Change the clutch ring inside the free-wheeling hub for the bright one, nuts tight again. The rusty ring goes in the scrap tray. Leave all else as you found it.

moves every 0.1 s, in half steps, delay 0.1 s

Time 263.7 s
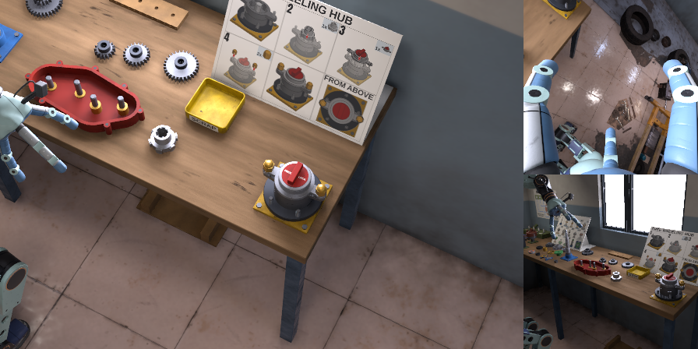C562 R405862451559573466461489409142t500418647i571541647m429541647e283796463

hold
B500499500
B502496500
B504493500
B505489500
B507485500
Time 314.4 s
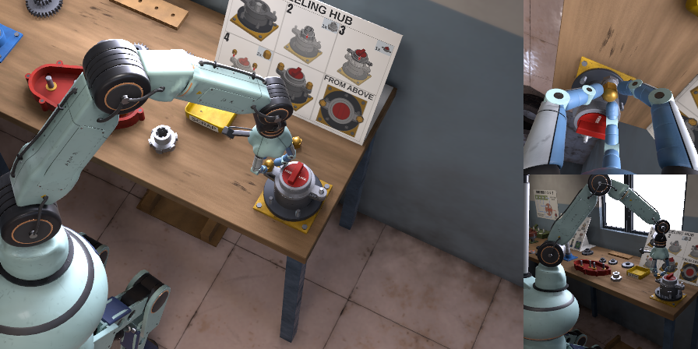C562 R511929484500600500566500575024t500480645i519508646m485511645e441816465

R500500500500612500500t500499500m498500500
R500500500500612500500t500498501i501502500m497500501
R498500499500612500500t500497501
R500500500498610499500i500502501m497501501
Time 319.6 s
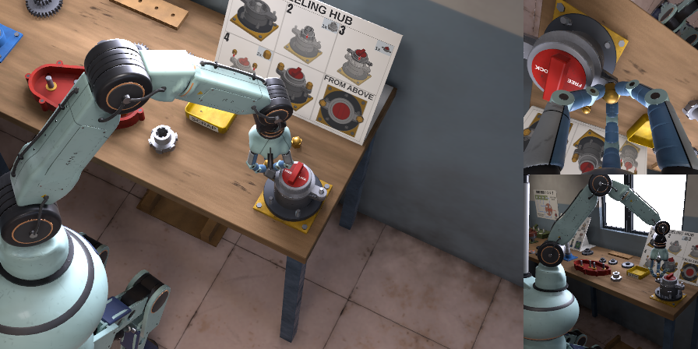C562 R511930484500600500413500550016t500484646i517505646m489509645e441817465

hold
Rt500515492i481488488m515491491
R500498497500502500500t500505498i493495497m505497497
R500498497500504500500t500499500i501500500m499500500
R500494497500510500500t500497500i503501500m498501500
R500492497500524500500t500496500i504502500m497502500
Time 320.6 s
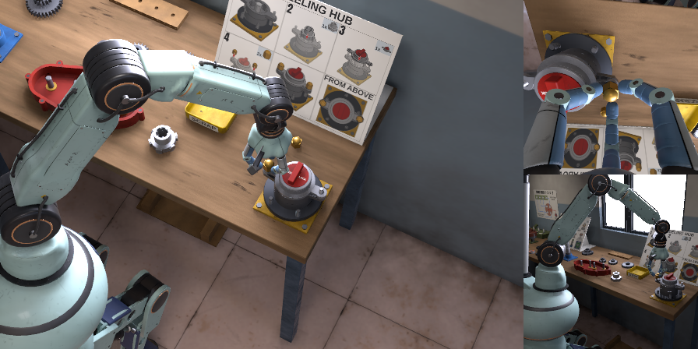C562 R511929483500600500451500587026t500479646i521508646m485511646e441816465

R500500500500616500500
R500500500500616500500t500499500i499502500m497500500
R498500499500616500500i499503500
R500500500500616500500m496500501
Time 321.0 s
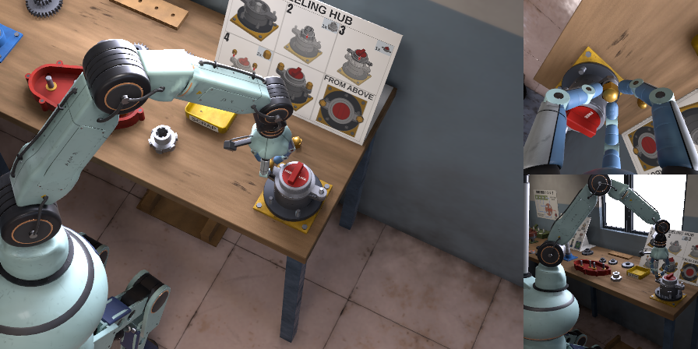C562 R511929483500600500534500594027t500478646i521509646m484511646e441816465

R500500500500618500500i500502500
R500500500500616500500i500501500
R500500500499616502500
R500500500499616502500
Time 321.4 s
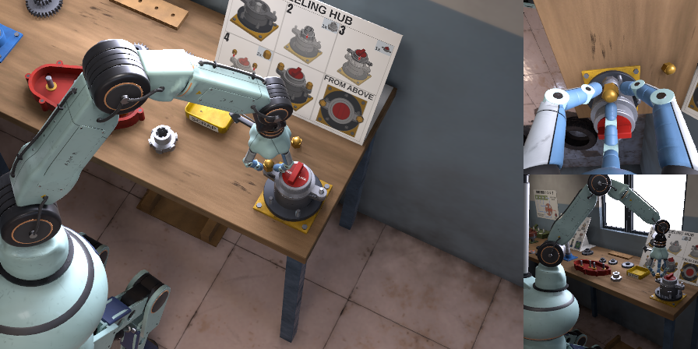C562 R510929483500600500594500534029t500478646i520511646m481511646e441816465

R500500500498616499500
R500500500498616499500t500499500
R500500500500616500500
R500500500500618500500
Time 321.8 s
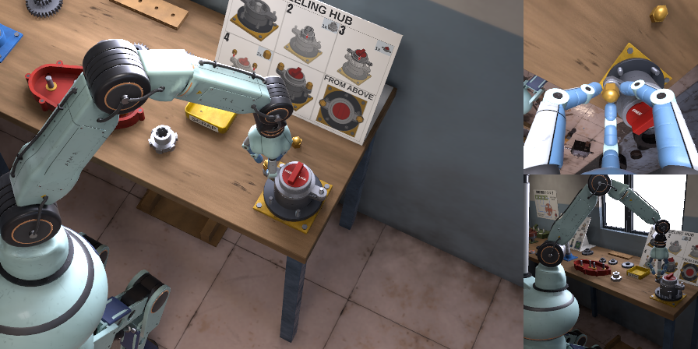C562 R511929484500600500587500451029t500477646i520511646m481511647e441816465

R500500500498616499500
R500500500498614499500
R500500500500614500500
R500500500500616500500
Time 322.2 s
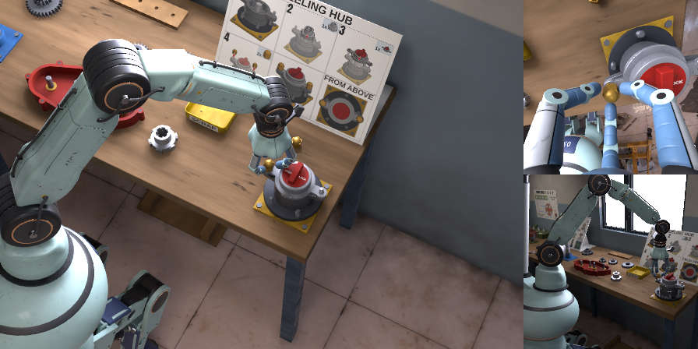C562 R511929484500600500517500402029t500477646i520510646m481511647e441816465

R500502500498616499500
R500502500497616500500i501502501
R500504500500616500500i500501500
R500508500500610500500
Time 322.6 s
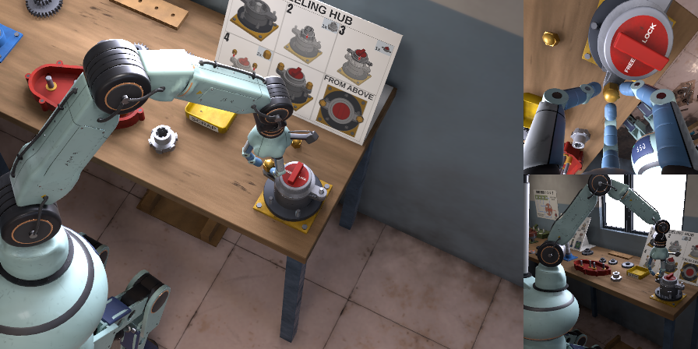C562 R511929484500600500436500423030t500477646i520511647m481511647e441817465

R500506500500566500500
R500502500498524499500
R500500500
R500500500500500500500
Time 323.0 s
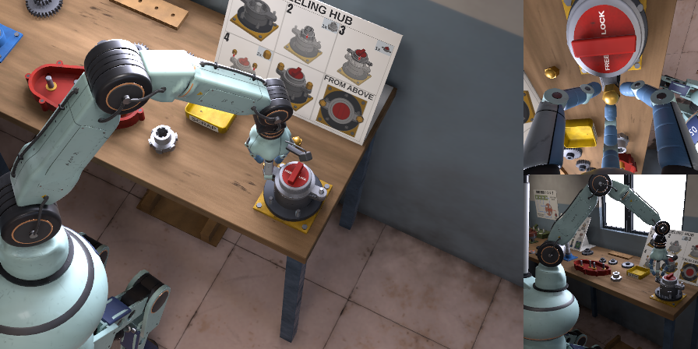C562 R511930483500600500411500455029t500477646i520512646m481511647e441817465

hold
R500500500500494500500t500505500i496497500m505497500
R500500500500472500500t500504500i498499499m502499499
R500500500500454500500t500508497i490494495m511494495
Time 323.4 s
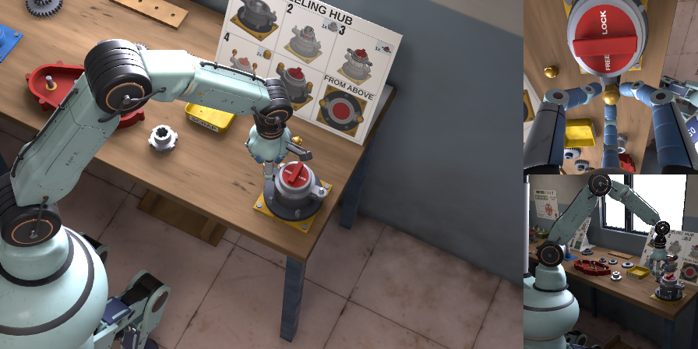C562 R511930483500600500413500451025t500479646i518511646m482510647e441817465

R500500500500464500500t500504500i496498500m504498500
R500500500500478500500t500503501i502501501m498501501
R502498501500450500500t500503499i496497498m505498498
R500500500502410501500t500511494i485490491m516491490
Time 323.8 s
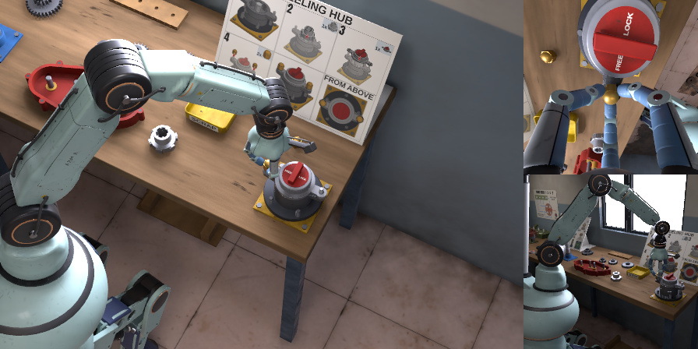C562 R511930483500600500429500429020t500483647i516510646m484509646e441817465

R500500500502392501500t500518489i476485484m525486483
R500500500500388500500
R500498500500388500500i478487485m523488484
R500498500502386501500m524489484
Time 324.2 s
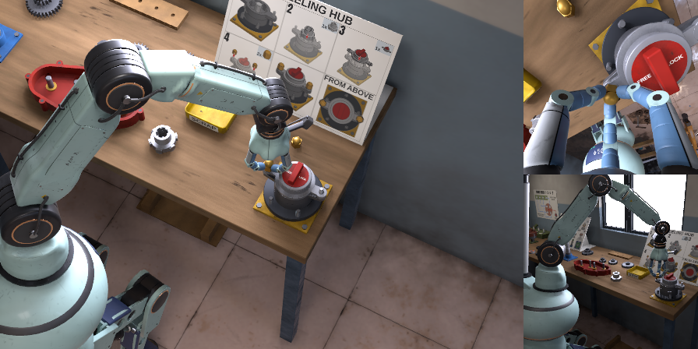C562 R511930483500600499501499400016t500484645i513509645m485507645e441817465

R500500500502388501500
R502498501502388501500t500516491
R502498501502388501500
R502498501502390501500
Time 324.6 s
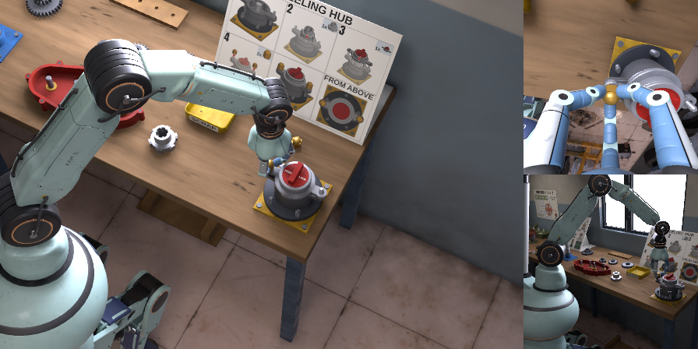C562 R510930483500600500575500434016t500484645i514509645m486507645e441817465

R502498501502386501500
R502498501502388501500
R502498501500390500500
R502498501500388500500
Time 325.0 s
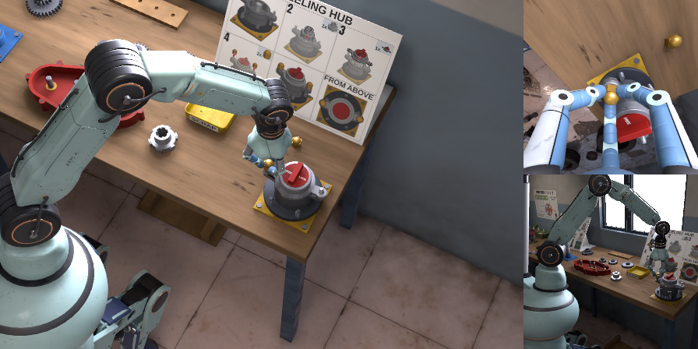C562 R511930483500600500599500513016t500484645i514508645m486507645e441817465

R500498503502388501500
R500498503502386501500
R502498501502388501500m525492485
R500498503502388501500
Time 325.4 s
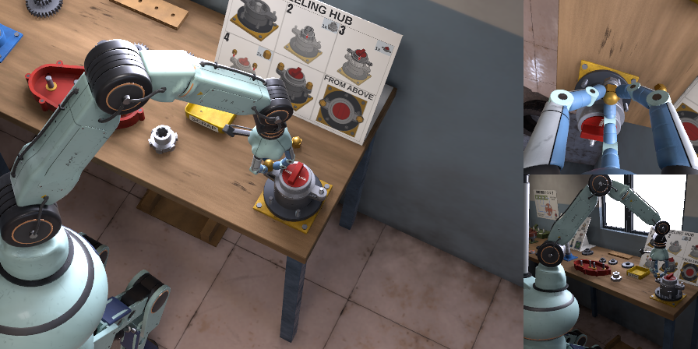C562 R511930483500600500557500582016t500484645i514508645m486507645e441817465

R500498503502390501500
R499498502502388501500
R499498502500388500500
R499498502501388498500
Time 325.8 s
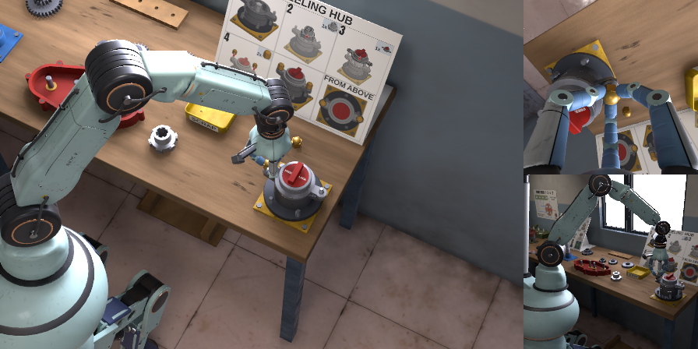C562 R511930483500600500477500597016t500484645i515507645m487508645e442817465

R499498502502388501500
R499498502502394501500
R499498502500434500500i477489485m523489485
hold
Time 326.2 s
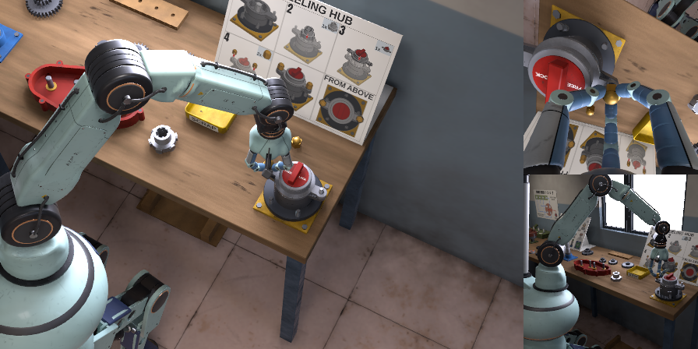C562 R511930483500600500415500553016t500484645i515507645m487508645e442817465

R500498500500496500500
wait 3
Ri476490485m522489485
hold
R500496500
hold
hold
R500496500500502500500t500509496i487495494m512494494
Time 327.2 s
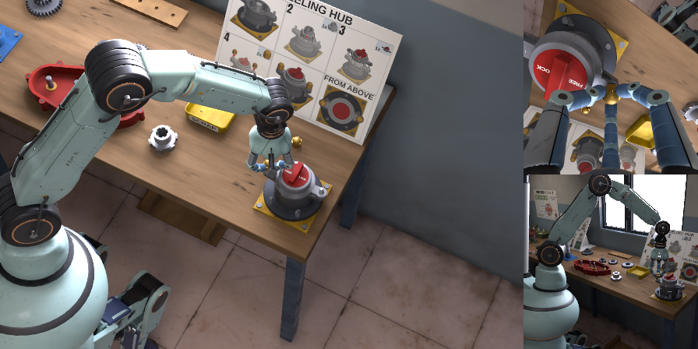C562 R511930483500600500413500549016t500484645i515508645m487508645e441817465

R500494500500504500500t500499500i499500500m501500500
R500490500500510500500t500498500i502501500m498501500
R498490499500522500500t500496500i503502500m497501500
R498494499500558500500i502501499m498501499
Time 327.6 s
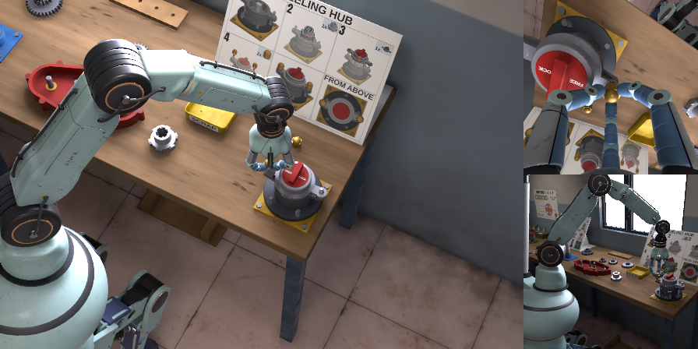C562 R511929483500600500416500554020t500482645i517509646m485509645e441817465

R500500500500594500500t500498500i501500500
R500502500500614500500t500498500i501501500m497502500
R499500502499614502500t500497501i501502501m496502501
R500500500497616500500i502502501
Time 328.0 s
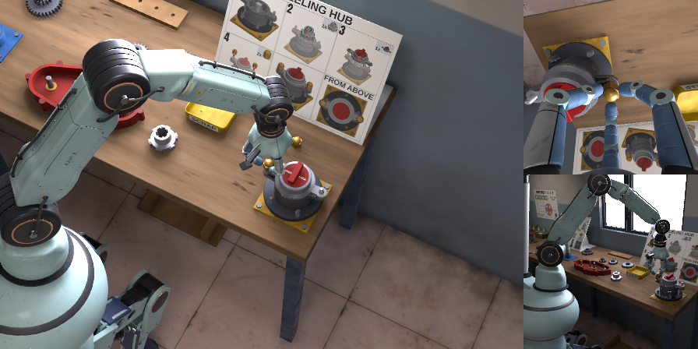C562 R511928483500600500471500596025t500479645i519510645m483510645e441816465

R500500500498616499500t500498501m497501501
R500500500500616500500
R500500500500616500500
R500502500500614500500
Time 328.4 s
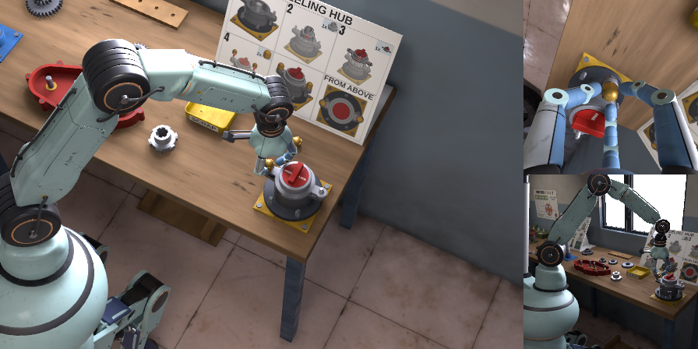C562 R511928483500600500554500584030t500477646i520511646m480512646e441816465

R500500500498616499500
R500500500498616499500
R500500500500614500500m499500501
R498500499500614500500
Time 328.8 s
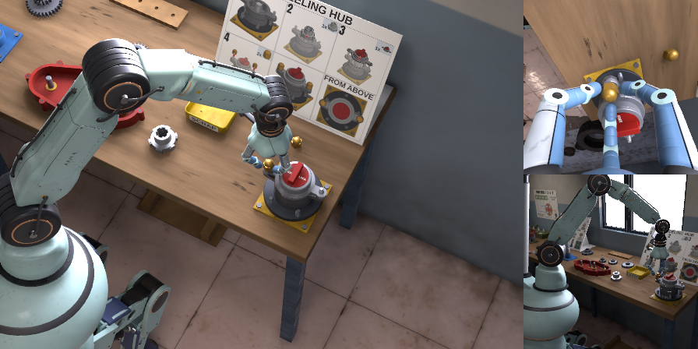C562 R511928484500600500599500512031t500477646i520511646m480512646e441816465

R500500500500614500500
R500500500500616500500
R500500500498616499500
R500500500498616499500
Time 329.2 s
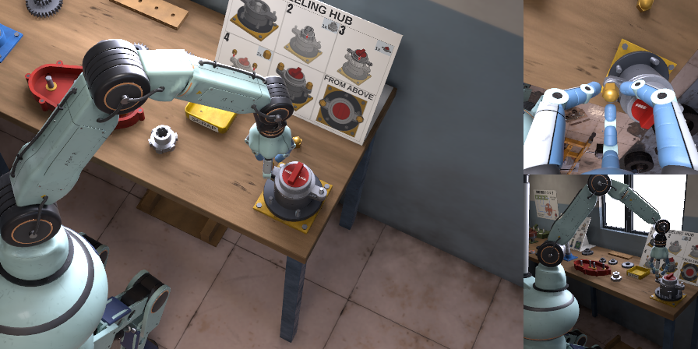C562 R511928483500600500574500433031t500477647i520511646m479512647e441816465

R500500500500616500500
R500500500500614500500
R500500500500616500500
R500500500498616499500
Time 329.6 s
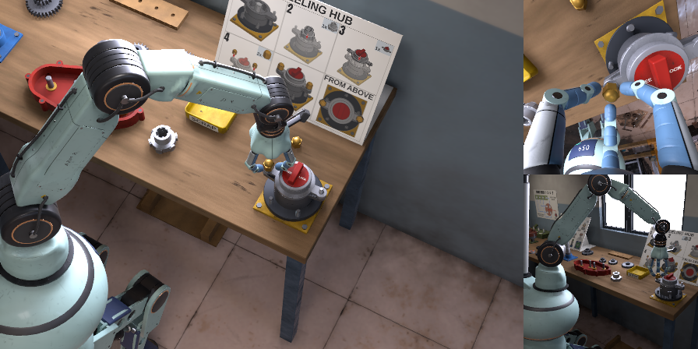C562 R511928483500600500497500400031t500477647i520511646m479512647e441816465

R500500500497616500500
R500504500500616500500
R500508500500608500500
R500506500500566500500
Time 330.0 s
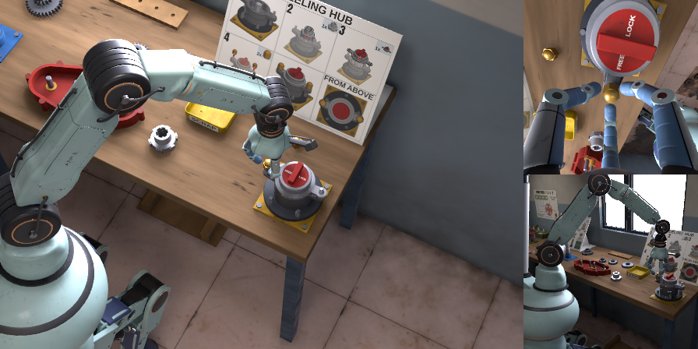C562 R511929483500600500421500438031t500477647i520511646m479512647e441816465

R500502500498524499500
hold
R500500500500500500500
Rt500506500i496498501m506497500
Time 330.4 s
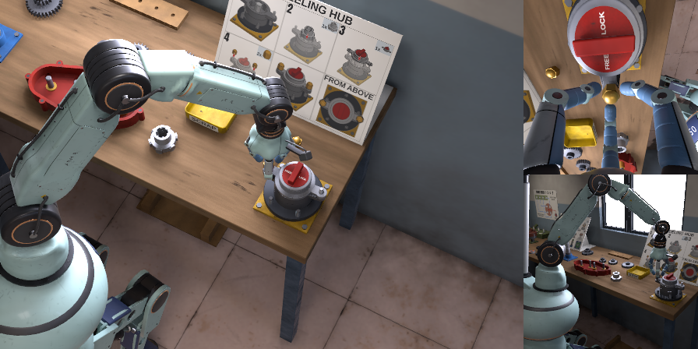C562 R511929483500600500411500455031t500477647i520511646m479512647e441817465

R500500500500498500500t500511500i490495501m511494500
R500500500500496500500t500505500i496498500m504498499
R500500500500494500500t500507497i491495495m509495495
R500500500500488500500t500513493i483490489m517490489
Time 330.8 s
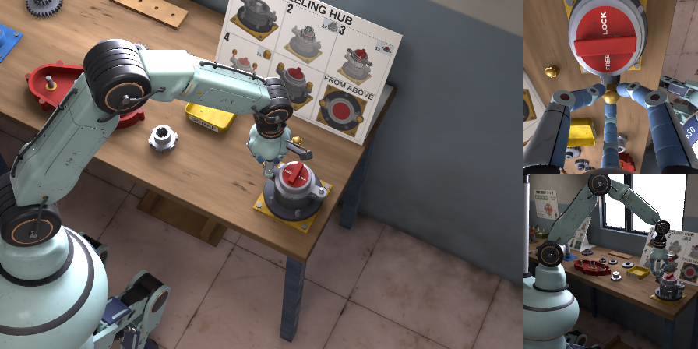C562 R511929483500600500412500453019t500483647i516509647m484509647e441817465

R500500500500448500500t500521488i475485482m526486483
R500498500500406500500
R500498500502386501500
R500498500502384501500
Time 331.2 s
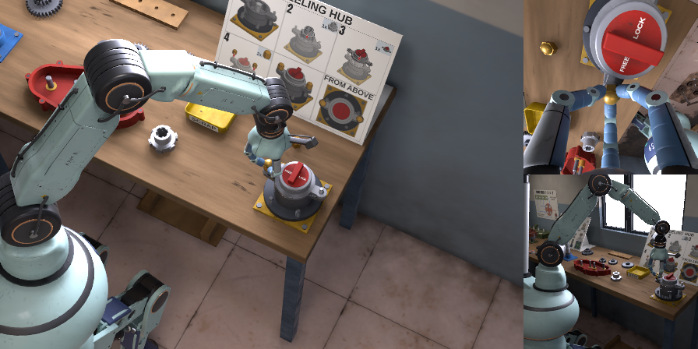C562 R511930483500600500443500418016t500485646i514508646m486508646e441817465

R500498500500384500500
R500498500500384500500
R500498500502382501500
R500498500502384501500
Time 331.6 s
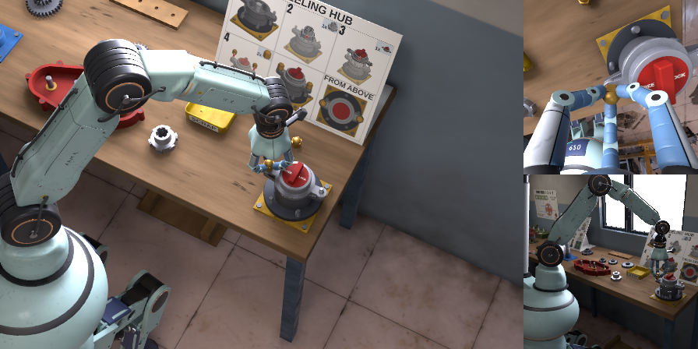C562 R510930483500600499527499404016t500485646i514508646m486508646e441817465

R500498500502382501500
R500498500502382501500
R500498500503382500500
R502498501503382500500
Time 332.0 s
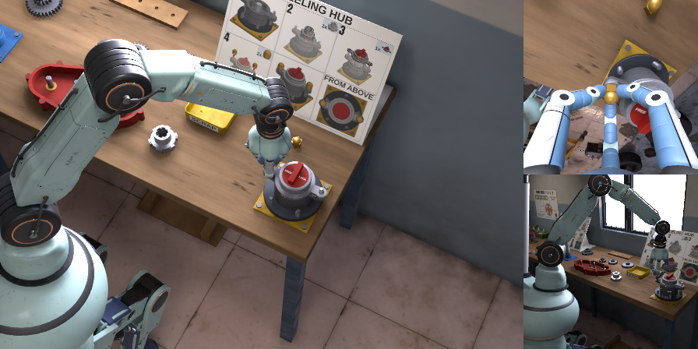C562 R510930483500600500591500460016t500485646i514508646m486508646e441817465

R502498501500384500500
R502498501500382500500
R502498501502384501500i477485484m524487484
R502498501502382501500
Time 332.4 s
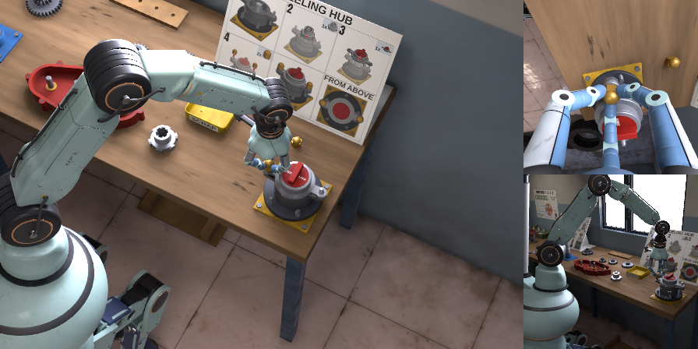C562 R511930483500600500590500543016t500484646i514508645m486507646e441817465

R500498503500382500500
R500498503500382500500
R499498502502384501500
R499498502502384501500
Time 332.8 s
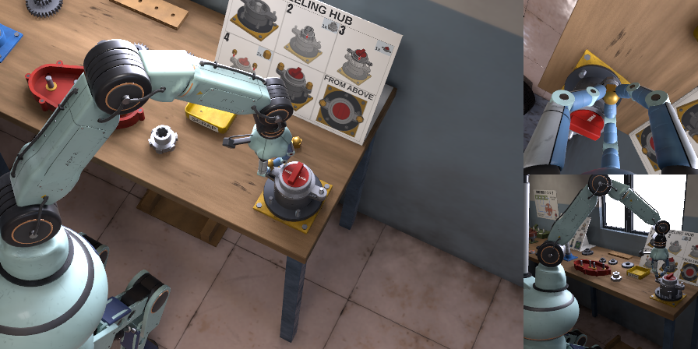C562 R511930483500600500524500597016t500484646i514508645m486507645e441817465

R499498502502382501500
R499498502500384500500
R499498502500384500500
R499498502502390501500
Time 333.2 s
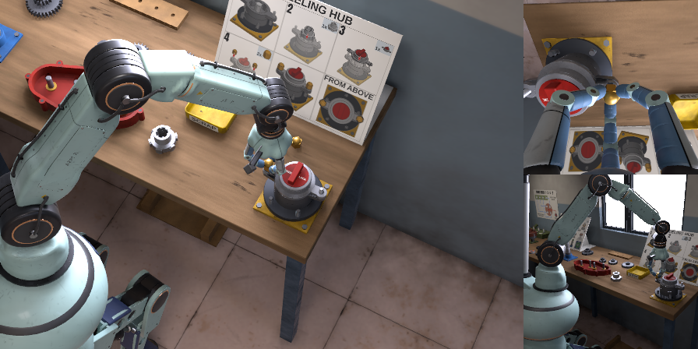C562 R511930483500600500441500581016t500484646i514508646m486507645e441817465

R499498502502430501500
R499498502500476500500
hold
R499498502500500500500
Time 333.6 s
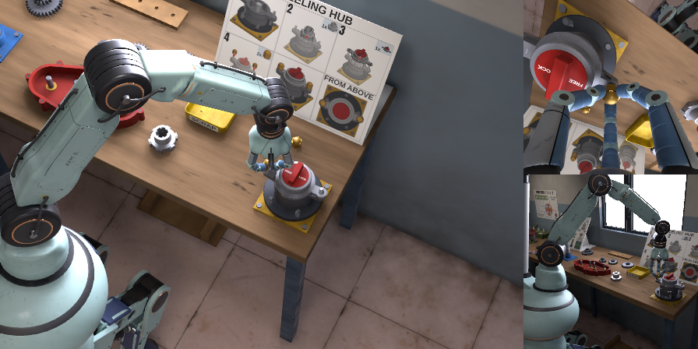C562 R511929483500600500413500549016t500484646i514508646m486507645e441817465

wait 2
R499496502500502500500t500515492i483488489m518490489
R499496502500506500500t500505498i494496497m507496497
R500494500500510500500t500499500i501501500m499500500
R500494500500522500500t500497500i502502500m497502500
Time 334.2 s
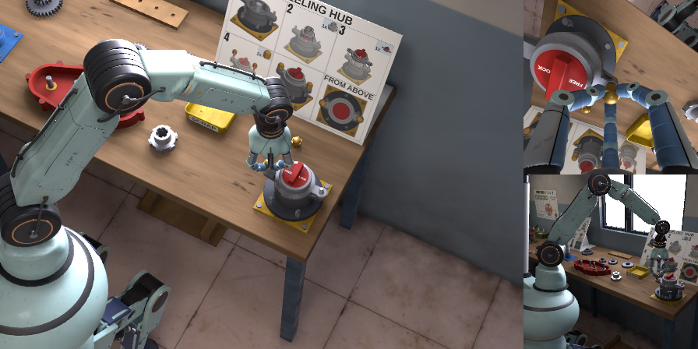C562 R511929483500600500414500551017t500483646i515508646m486508646e441817465

R500496500500558500500t500497500i503502500m496502500
R500498500500596500500
R500500500500612500500
R498502499499616502500
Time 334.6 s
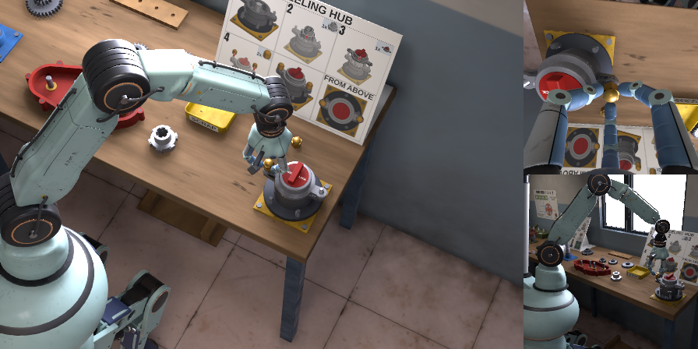C562 R511928483500600500450500587025t500480646i519510646m482510646e441816465

R498502499499618502500t500500499
R500500500498614499500t500499500i500501500
R500500500498616499500t500498500i501501500m499501500
R500500500500614500500
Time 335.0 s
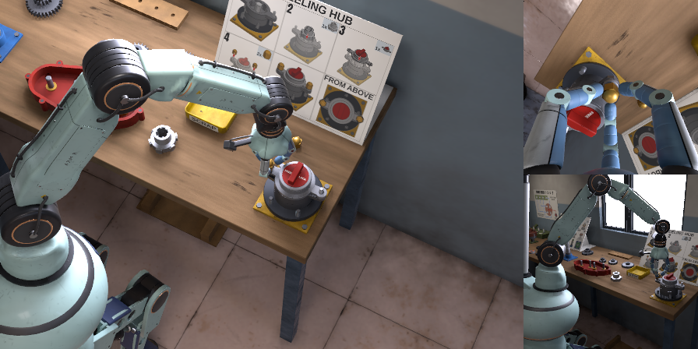C562 R511929483500600500534500594026t500479646i519510646m482510646e441816465

R500500500500616500500i501501500
R500500500500614500500t500499500
R500500500500614500500m499501500
R500500500500616500500
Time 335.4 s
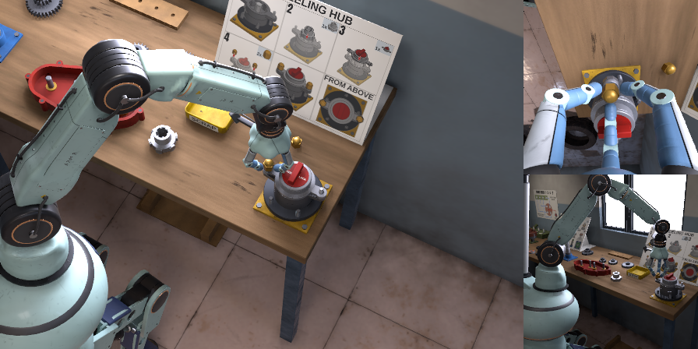C562 R511929483500600500594500534029t500477646i520511646m481511646e441816465

R500500500500616500500
R500500500498616499500
R500500500497616500500
R500500500500614500500
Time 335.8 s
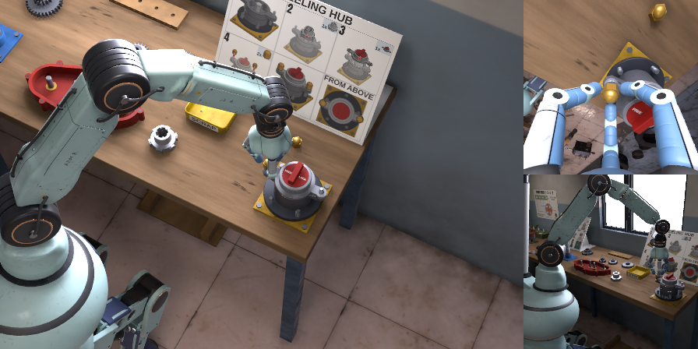C562 R511929483500600500587500450030t500477646i520511646m480511646e441816465

R500500500500616500500
R500500500500618500500
R500500500498616499500
R500500500498614499500
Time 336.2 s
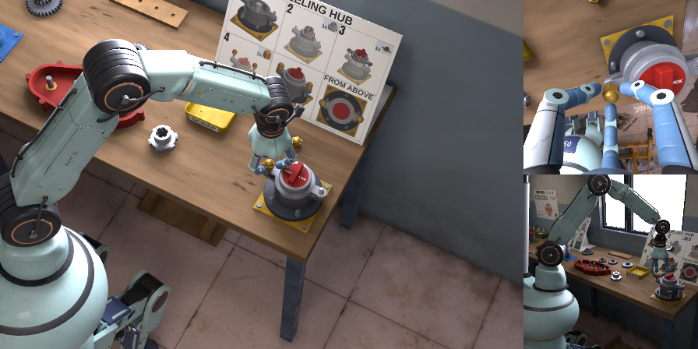C562 R511929483500600500518500402029t500477646i519511646m480512646e441816465

R500500500500616500500
R500500500500616500500
R500502500497616500500
R500504500497606500500
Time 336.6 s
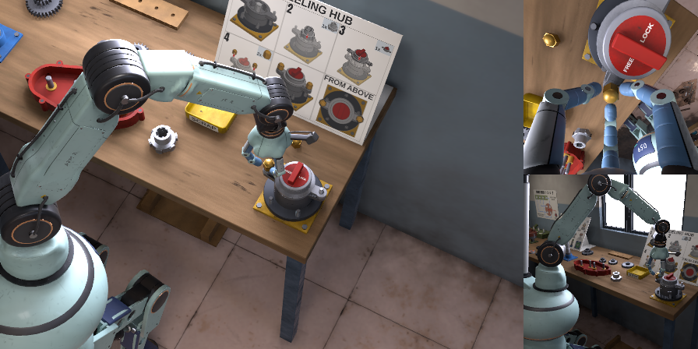C562 R511929483500600500435500424029t500477646i519511646m480512646e441816465

R500504500500566500500
hold
hold
hold
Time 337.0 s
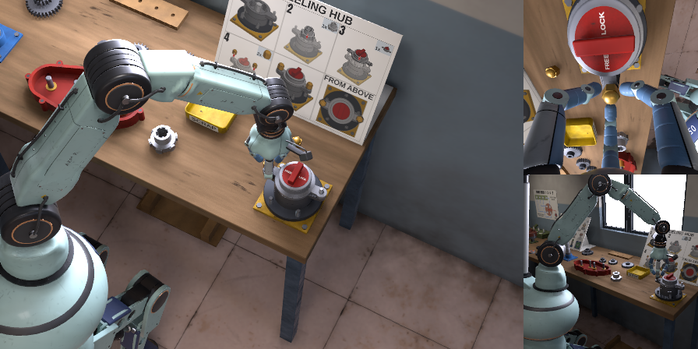C562 R511929483500600500411500455029t500477646i519511646m480512646e441817465

hold
hold
R500502500
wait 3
R500500500500494500500t500511500i491495500m510495500
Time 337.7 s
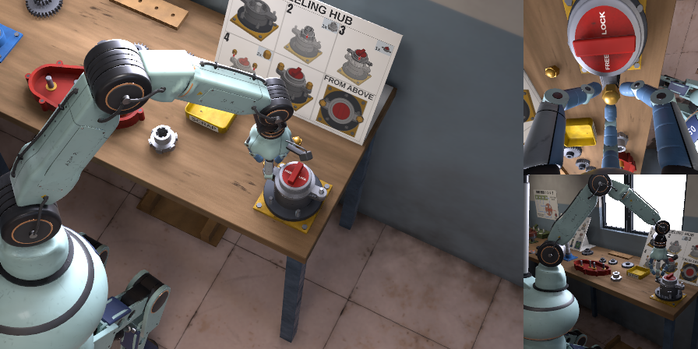C562 R511929483500600500411500455029t500477646i519511646m480512646e441817465

R500500500500490500500t500504499i494497498m506497498
R500500500500490500500t500503500i497498500m503499500
R500500500500486500500t500503499i497498499m502498499
R500498500500452500500t500512496i487492494m513492494
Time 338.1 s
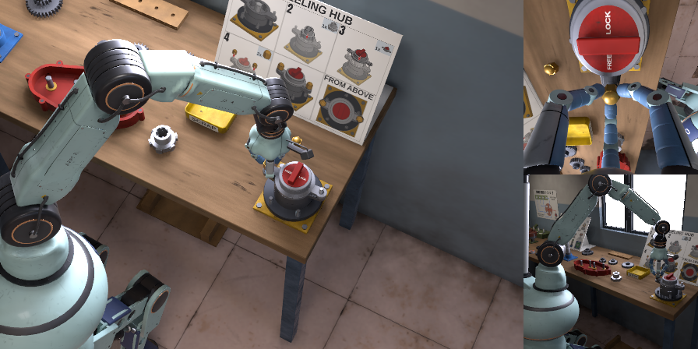C562 R511930483500600500414500449020t500482646i516509646m484509646e441817465

R500496500500412500500t500519491i478487486m522487487
R500496500500394500500t500521488i474484482m526486482
R500496500502390501500i475485482
R500496500502390501500
